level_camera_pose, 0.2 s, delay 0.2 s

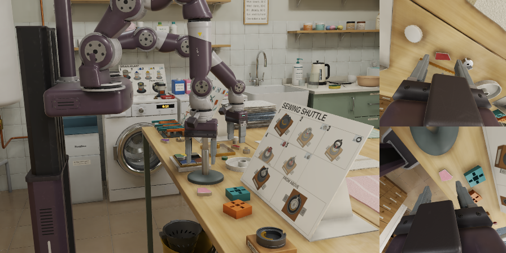R 28 351 1127, -2 100 0, 99 2 -14, 63. L 194 414 1622, 1 100 0, 53 0 -85, 66. Base. Camera 461, 0 22 98, 100 2 0
R507588532498600500599502486063 L548604655501600500553500415066 B500500500

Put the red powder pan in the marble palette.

R509602529499600500600501498063
